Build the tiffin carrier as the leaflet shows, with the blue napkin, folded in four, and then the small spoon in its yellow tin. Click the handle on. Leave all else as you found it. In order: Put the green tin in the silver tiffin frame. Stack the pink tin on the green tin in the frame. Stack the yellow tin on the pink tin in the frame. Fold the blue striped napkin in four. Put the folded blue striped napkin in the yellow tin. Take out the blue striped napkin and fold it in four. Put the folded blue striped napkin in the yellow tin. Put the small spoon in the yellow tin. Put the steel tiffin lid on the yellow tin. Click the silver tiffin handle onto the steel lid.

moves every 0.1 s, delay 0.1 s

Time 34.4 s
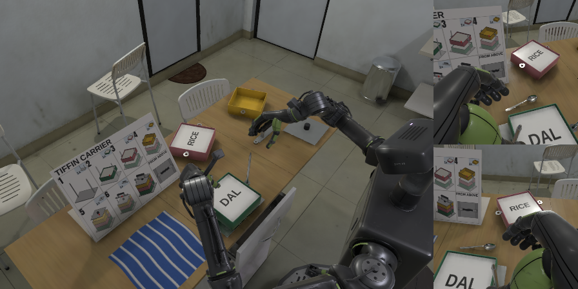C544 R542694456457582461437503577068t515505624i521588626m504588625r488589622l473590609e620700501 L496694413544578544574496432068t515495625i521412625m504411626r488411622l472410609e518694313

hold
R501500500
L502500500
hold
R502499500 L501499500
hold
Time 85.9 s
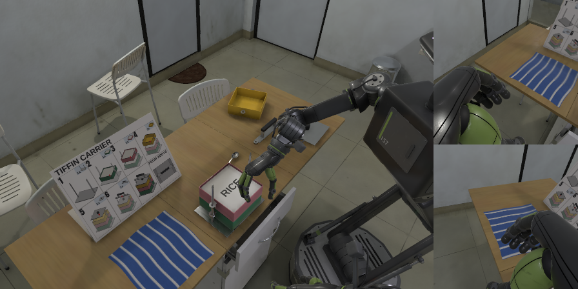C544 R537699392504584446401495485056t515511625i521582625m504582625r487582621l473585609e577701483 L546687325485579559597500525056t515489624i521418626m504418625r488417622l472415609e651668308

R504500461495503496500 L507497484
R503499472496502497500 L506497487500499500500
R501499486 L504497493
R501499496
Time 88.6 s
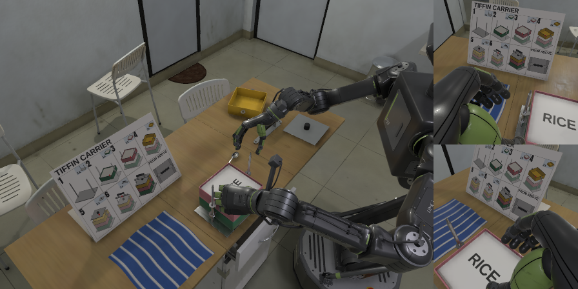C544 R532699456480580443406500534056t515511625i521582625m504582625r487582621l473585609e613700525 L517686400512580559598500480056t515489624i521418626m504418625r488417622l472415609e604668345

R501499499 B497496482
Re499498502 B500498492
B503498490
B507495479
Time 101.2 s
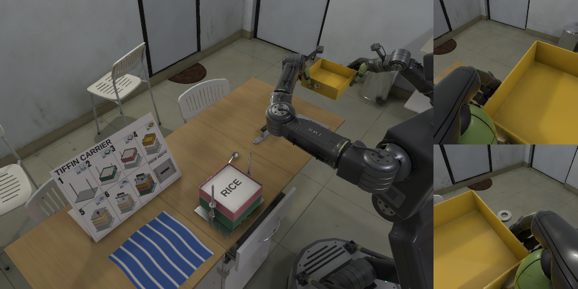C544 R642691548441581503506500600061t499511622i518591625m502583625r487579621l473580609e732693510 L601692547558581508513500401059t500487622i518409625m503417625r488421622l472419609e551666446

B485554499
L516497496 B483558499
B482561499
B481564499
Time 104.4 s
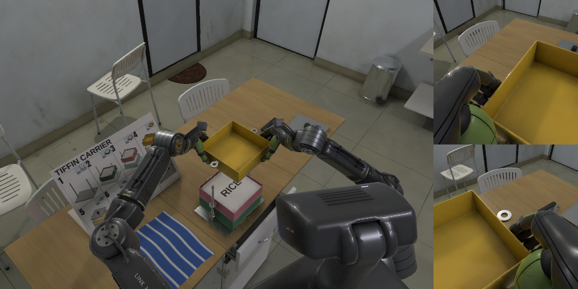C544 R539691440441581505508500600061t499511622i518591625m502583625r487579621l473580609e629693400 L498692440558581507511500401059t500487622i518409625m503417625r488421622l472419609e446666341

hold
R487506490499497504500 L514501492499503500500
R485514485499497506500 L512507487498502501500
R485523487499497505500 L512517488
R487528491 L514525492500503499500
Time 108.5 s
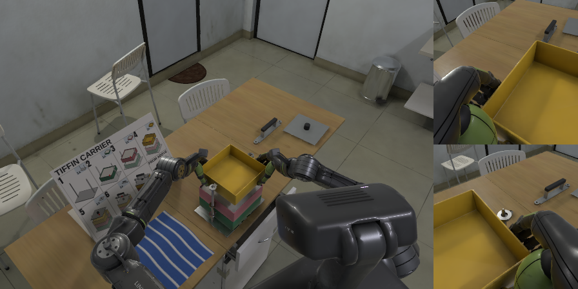C544 R538717437439579502507503600061t500510622i519591624m503583625r487579621l473580609e635704390 L497716436555583505512498401059t500487622i518408625m503417625r488421622l472419609e445677338

R489499498 L517498500
R488498498 L515498500
R487498498 L514498500
R487499497 L514499499
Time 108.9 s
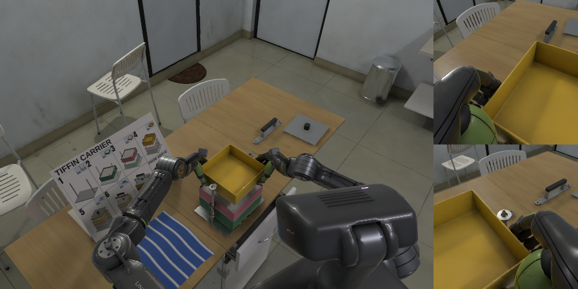C544 R538717437439579502507503600061t499510622i519590624m503583625r487579621l473580609e634704390 L496716437555583505512498401060t501488622i518410625m503418625r488421622l472419609e446678338

R486499495 L513499497
R486499493 L513499496
R487498493 L515499495
R489498493 L517500496
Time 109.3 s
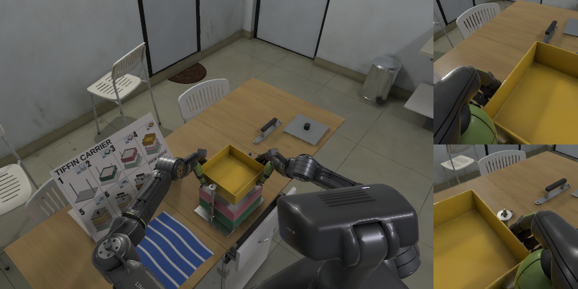C544 R537717437439579503508503600061t499510622i518590624m503583625r487579621l473580609e634705390 L496716436555583505512498401060t501488622i518410625m503417625r488421622l472419609e445678338

R491498494 L518500497
R491498495t516520500
hold
hold
R490500495 L517500497
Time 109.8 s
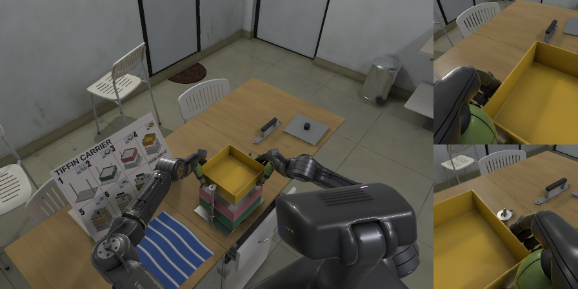C544 R537717437439579502507503600061t499510622i518590624m503583625r487579621l473580609e634705390 L496717436555583505512498401060t501488622i518409625m503417625r488421622l472419609e445678338

R490502495e496503501 L517502497
R489502495e496502501
R489499495
hold
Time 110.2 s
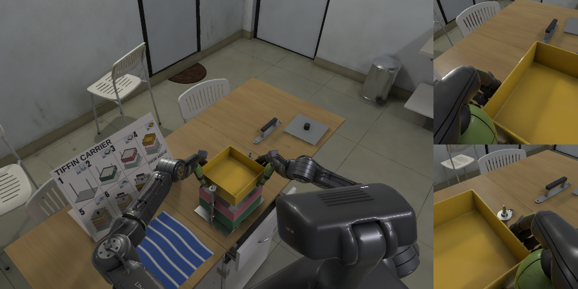C544 R537719437439579502507503600061t499510622i518590624m503583625r487579621l473580609e635704390 L496718436555583505512498401060t501488622i518409625m503417625r488421622l472419609e445678338

L517499497
R489499495 L517500497
R490505495 L517507497
R490512495 L517514497
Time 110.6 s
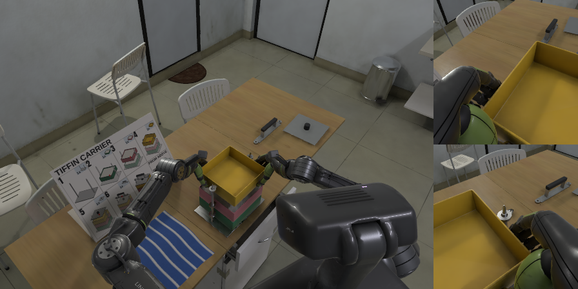C544 R537720437439579502507503600061t499510622i518590624m503583625r487579621l473580609e635705389 L496719436555583505512498401060t501488622i518409625m503417625r488421622l472419609e445679338

R489515495 L517516497
R489515495 L516514497
R489512495 L517512497
R490509495 L517510497
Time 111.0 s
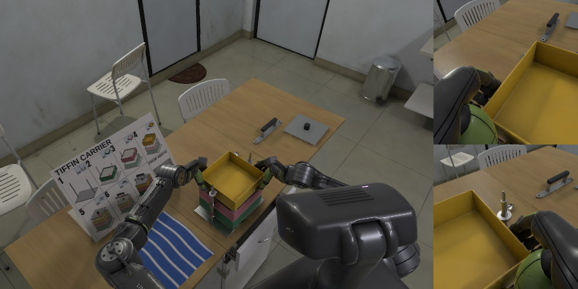C544 R537727437439579502507503600061t499510622i518590624m503583625r487579621l473580609e636707387 L496726436555583505512498401060t501488622i518409625m503417625r488421622l472419609e446683337

R490504494 L517505497
hold
R489501495 Lt514484500
Lt514483500i503513500m501505499
R490500495t512515501i502488501m501495500 L515501497t511487500i502510500m501504499
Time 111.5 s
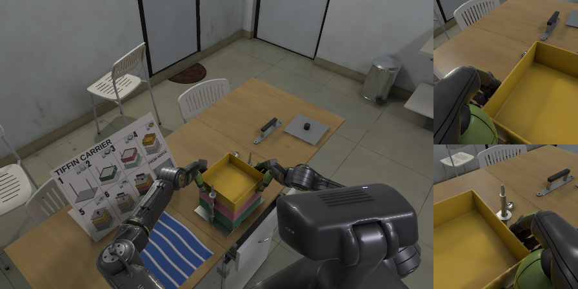C544 R538728437439579502507502600061t500510622i519590624m503583625r487579621l473580609e636707386 L496727436555583505511498401060t501488622i518409625m503417625r488421622l472419609e447684337

R498500495t504505501i501496501m500498500 L507501497t504496501i501503501m500501500
R508500495t500499500i500501500m500501500r500501500l500501500 L498500497t500501500i500499500m500499500r500499500l500499500
R517500496t499497500i500502500m500502500r500502500l500502500 L487499498t500503500i500498500m500498500r500497500l500497500
R523496498 L478496498e495498496
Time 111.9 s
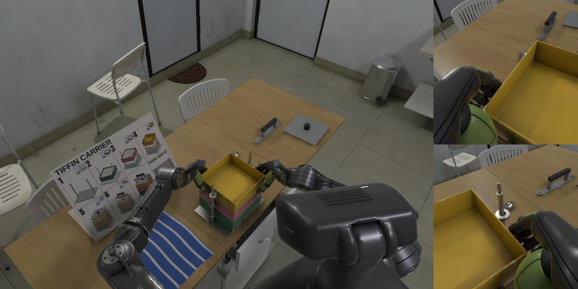C544 R541728436437578501506503600062t501510622i519591625m503583625r487579621l473581609e641705384 L494727436557582503509497400061t502488622i518408625m503416625r488420622l472418609e446685337

R520482498t505496501i501498500m500503500r500507500l500508500 L479483498t503505500i501501500m500497500r500493500l500494500e493491497
R513468498t510498501i501494500m501502500r500507500 L485469498t508504501i502505500e493485498
R508457499t511499501i502494500 L491457499t510502502i502506501m501499500r500496500e494480499
R505452499t508500501 L494453499t509501502i502505501l500499500e496478502
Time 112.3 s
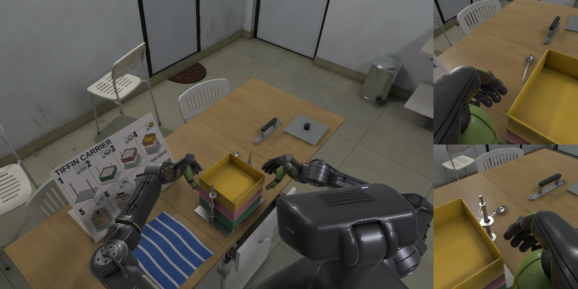C544 R548717436437578502506503600065t509506623i520588625m504586625r487586621l473589609e647696385 L488716436557582503509498400066t508493623i520411625m503414625r488413622l472412609e443679335

R504451499t505501501 L495452499t506500501e497477502
R504454499t503501501 L495456498e498477503
R503464498 L497465498
R502475498t501500500 L498475499t501500500
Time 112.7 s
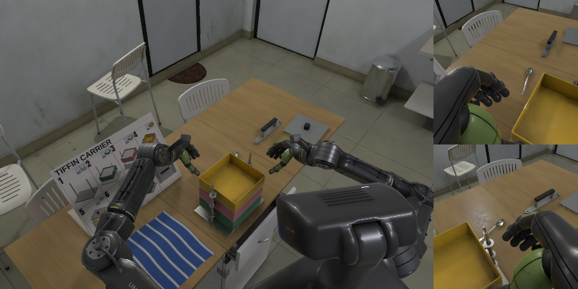C544 R550699436437578502506502600064t514507624i521587625m504586625r487587621l473589609e647689389 L486698436557582503509498400064t514493624i521414626m504414625r488413622l472411609e442670336

R500487498t501500500 L499487499
hold
hold
R500499499
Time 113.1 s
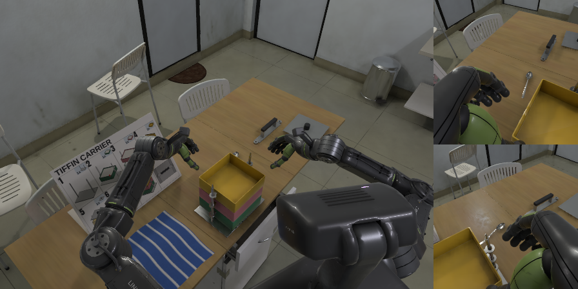C544 R550696436437578501505503600064t515507624i521587625m504586625r487587621l473589609e646689390 L486695436557582503509497400064t515493624i521414626m504414625r488413622l472411609e442668336

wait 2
R499499498 L499499498
L498499497
hold
R499498499
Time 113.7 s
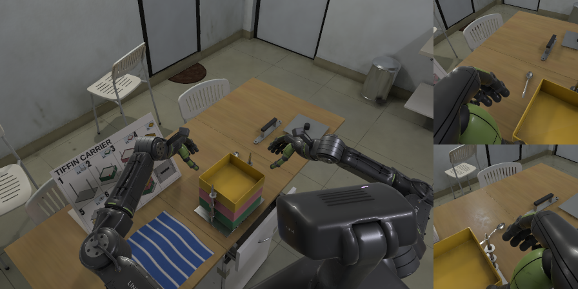C544 R550696436437578501505503600064t515507624i521587625m504586625r487587621l473589609e646689390 L485695435557582503509498400064t515493624i521414626m504414625r488413622l472411609e442668336

hold
L500499499
R494500496501499499500t500505500i500493500m500495500r500495500l500495500 L497502495500499501500t500495500i500504500m500505500r500505500l500504500
R484500492502496497500 L492507487499497502500
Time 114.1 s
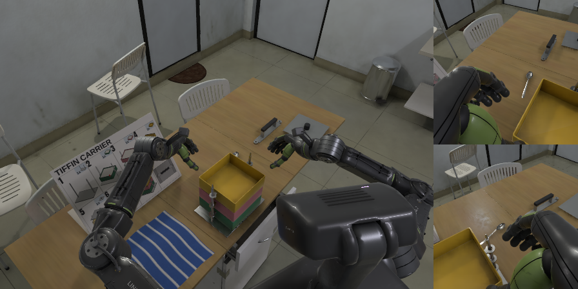C544 R549696436438578502505502600062t515508624i521585625m504586625r487586621l473587609e645689391 L485696435556582503510498400063t515492624i521415626m504415625r488414622l472413610e441668335

R471501488502491495500t500505500m500495500r500495500l500496500 L486513478498494504500i500504500m500505500r500505500l500504500
R461502485503488492500t500504500i500497500m500496500r500496500l500497500 L481518471498492505500t500496500i500505500m500504500r500504500l500504500
R455503482504486490500t500504500i500498500m500499500 L478521468498491506500i500502500m500501500
R452503480505486490500t501517498i500490500m500496500 L478522466497491507500t501482498i500509499m500505499e481498471
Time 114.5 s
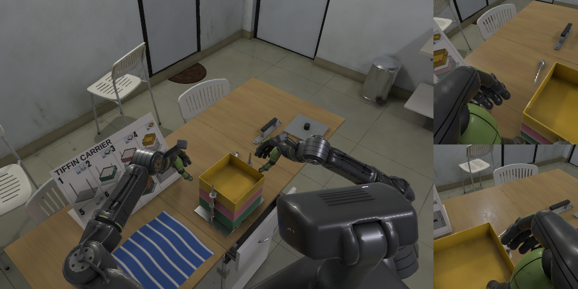C544 R534697430447584496488498599050t515514624i521579625m504580625r487580621l473582609e630694399 L477704424550586507521496402052t515487624i521420626m504420625r488420622l472418610e433669325

R452504480505486491500t500506499i500497500m500498500 L479522466496491507500t500495500i500503500m500502500e484497473
R453504481504485491500t500498500i500501500m500499500 L479522466497491507500t501483497i500510498m500506499e485499471
R453503481504485490500 L478522466497491507500t500508501i500497501m500499501
R453503480505485490500 L478522466496490507500i500496500
